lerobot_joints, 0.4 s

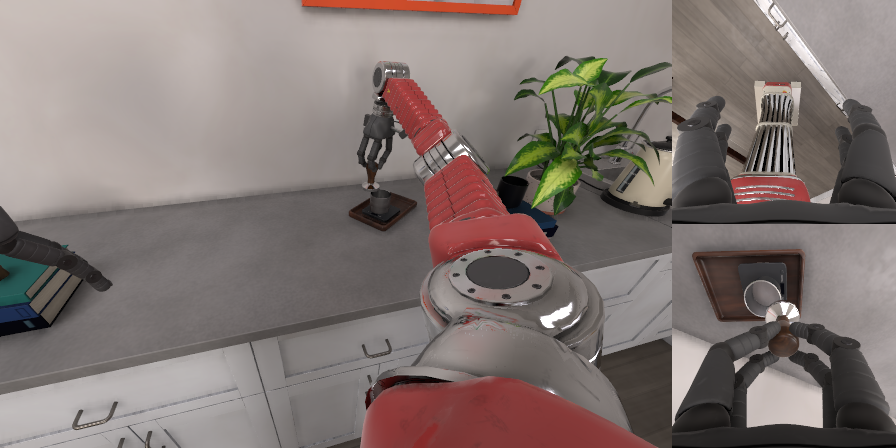R joints 72 75 -29 44 -120 107 60, 386 -806 1097, 14 -2 -99, 17 99 1, 8, tips 20 -11 143, 18 14 144, -18 13 144, -18 -13 145. L joints 106 6 -81 82 -78 102 -11, 468 -58 1157, 0 0 -100, 0 -100 0, 126, tips 18 74 147, 18 -74 147, -18 -74 147, -18 74 147. Torso joints 463. Camera 73 -77 1407, 43 -71 -56, -86 -52 0
{"right_j1.pos": 72.1, "right_j2.pos": 75.3, "right_j3.pos": -29.2, "right_j4.pos": 44.4, "right_j5.pos": -120.5, "right_j6.pos": 106.6, "right_j7.pos": 60.3, "right_grip.pos": 7, "right_thumb_x.pos": 20.2, "right_thumb_y.pos": -10.6, "right_thumb_z.pos": 143.3, "right_index_x.pos": 18.4, "right_index_y.pos": 13.8, "right_index_z.pos": 144.4, "right_middle_x.pos": -18.4, "right_middle_y.pos": 12.6, "right_middle_z.pos": 144.4, "right_ring_x.pos": -18.4, "right_ring_y.pos": -13.5, "right_ring_z.pos": 144.7, "left_j1.pos": 106.2, "left_j2.pos": 5.8, "left_j3.pos": -81.0, "left_j4.pos": 82.1, "left_j5.pos": -77.6, "left_j6.pos": 102.0, "left_j7.pos": -11.3, "left_grip.pos": 100, "left_thumb_x.pos": 18.4, "left_thumb_y.pos": 74.0, "left_thumb_z.pos": 146.6, "left_index_x.pos": 18.4, "left_index_y.pos": -74.0, "left_index_z.pos": 146.6, "left_middle_x.pos": -18.4, "left_middle_y.pos": -74.0, "left_middle_z.pos": 146.6, "left_ring_x.pos": -18.4, "left_ring_y.pos": 74.1, "left_ring_z.pos": 146.5, "t1.pos": 463.3}

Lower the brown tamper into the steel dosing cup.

{"right_j1.pos": 75.6, "right_j2.pos": 75.7, "right_j3.pos": -30.6, "right_j4.pos": 36.2, "right_j5.pos": -123.9, "right_j6.pos": 104.0, "right_j7.pos": 52.4, "right_grip.pos": 0, "right_thumb_x.pos": 17.2, "right_thumb_y.pos": 11.4, "right_thumb_z.pos": 130.3, "right_index_x.pos": 19.4, "right_index_y.pos": -25.2, "right_index_z.pos": 117.4, "right_middle_x.pos": -17.4, "right_middle_y.pos": -25.4, "right_middle_z.pos": 117.4, "right_ring_x.pos": -17.4, "right_ring_y.pos": 26.5, "right_ring_z.pos": 115.7, "left_j1.pos": 106.2, "left_j2.pos": 5.9, "left_j3.pos": -80.9, "left_j4.pos": 82.2, "left_j5.pos": -77.6, "left_j6.pos": 102.0, "left_j7.pos": -11.4, "left_grip.pos": 100, "left_thumb_x.pos": 18.4, "left_thumb_y.pos": 74.0, "left_thumb_z.pos": 146.6, "left_index_x.pos": 18.4, "left_index_y.pos": -74.0, "left_index_z.pos": 146.6, "left_middle_x.pos": -18.4, "left_middle_y.pos": -74.0, "left_middle_z.pos": 146.6, "left_ring_x.pos": -18.4, "left_ring_y.pos": 74.1, "left_ring_z.pos": 146.5, "t1.pos": 463.3}
